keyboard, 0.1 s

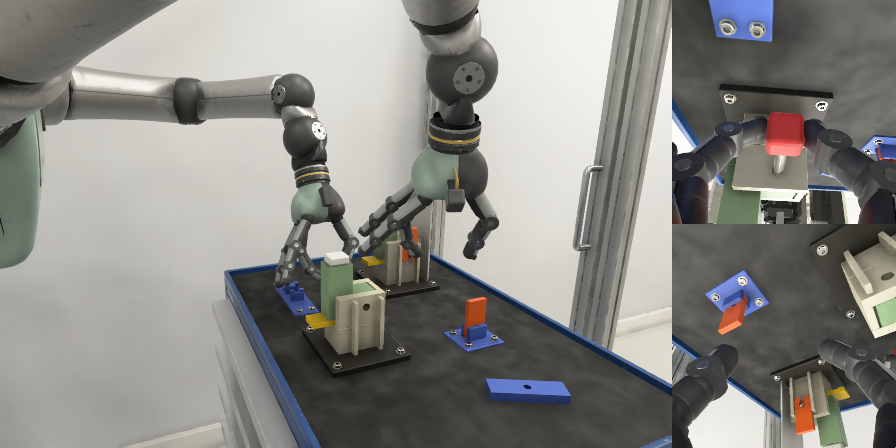R 142 204 603, 2 97 26, -100 0 6, 54, tips 0 -40 145, 23 102 129, 0 31 147, -23 102 129. L -10 289 730, 19 89 -42, 92 0 40, 17, tips 0 19 144, 23 -82 144, 0 -16 146, -23 -82 144. Base. Camera 370, 0 27 96, 100 0 0

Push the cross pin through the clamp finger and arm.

R> d16 f8 w3 i1 q5 x7 thumb 0 -6 0 middle 0 -4 -1 L> x15
